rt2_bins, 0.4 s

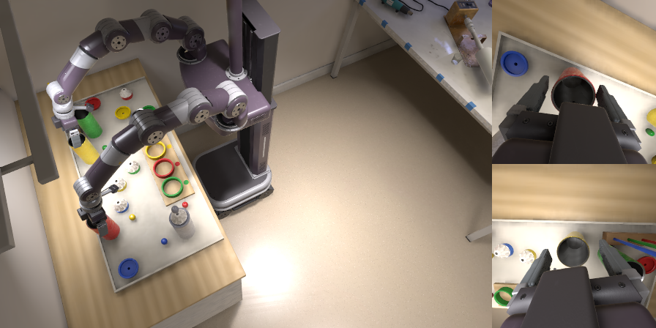R 645 -73 987, 27 5 -96, 20 -98 0, 94. L 664 299 939, 27 5 -96, 20 -98 0, 94. Base. Camera 362 883 2101, -22 -42 -88, -89 46 0

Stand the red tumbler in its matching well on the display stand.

0 128 128 128 128 128 128 0 128 128 119 128 128 128 0 128 128 128
